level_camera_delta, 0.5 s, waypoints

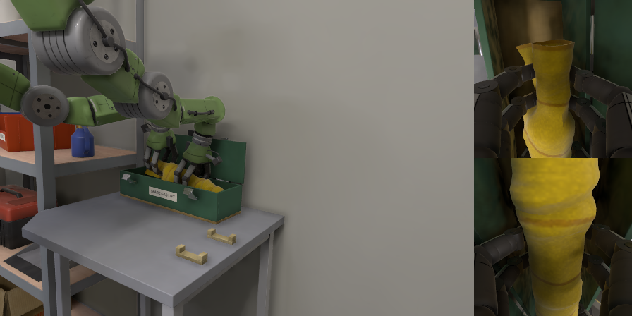R -139 261 987, -23 96 14, -56 -1 -83, 40, tips 19 -26 146, 18 30 146, -18 31 147, -18 -27 147. L -248 221 1061, -5 93 37, 60 -26 75, 24, tips 18 18 146, 18 -22 147, -18 -21 147, -18 17 146. Base. Camera 332, 1 16 99, 100 -5 0

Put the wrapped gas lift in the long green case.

R511454492501500500524t500486500i500510500m500509500r500487500 L497512505496500493476t500470484i500544474m500543474r500459474 B500500500
